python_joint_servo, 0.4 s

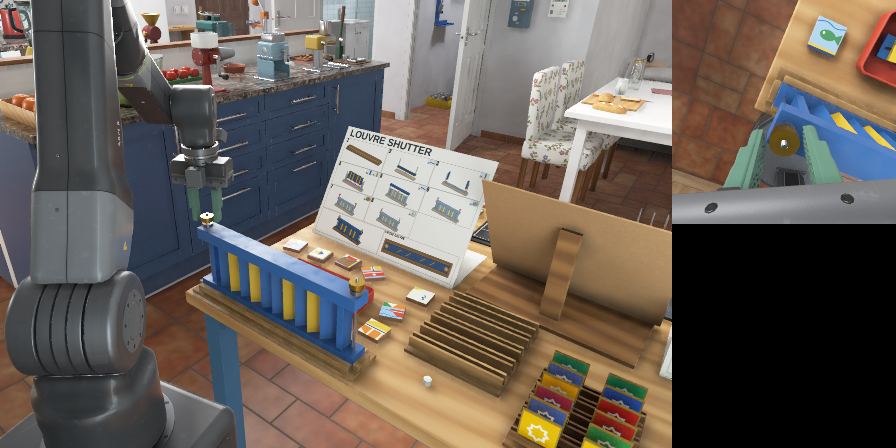R joints -28 32 93 0 55 -168, 489 157 980, 0 0 -100, 27 -96 0, 34. Torso joints 479. Base. Camera -245 -451 1429, 82 35 -45, 41 -91 3
arm.servo_j([-0.493, 0.557, 1.622, 0.000, 0.964, -2.924])
arm.gripper.move(0.034)
torso.move(0.479)
base.move(0.000, 0.000, 0.000)

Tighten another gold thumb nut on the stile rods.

arm.servo_j([-0.493, 0.559, 1.622, 0.000, 0.963, -2.924])
arm.gripper.move(0.000)
